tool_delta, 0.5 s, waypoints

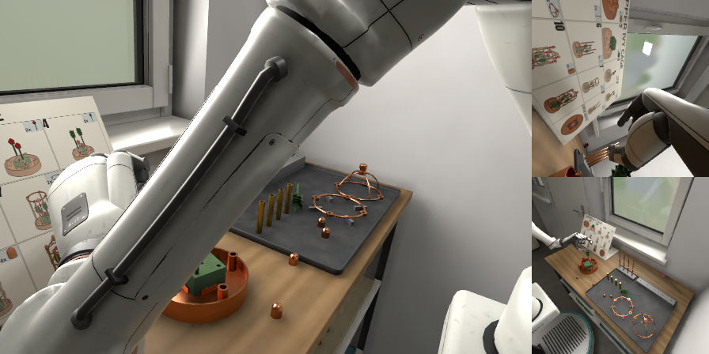R -169 262 501, 19 38 90, -63 -66 41, 27, tips 21 33 176, 22 100 178, 9 62 105, -14 57 94, -31 55 84. Base. Camera 412, 4 36 93, 99 -11 0

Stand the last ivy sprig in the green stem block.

R457520622540492557499t500500500i500500500m500501500r500500500l500500500 B500500500
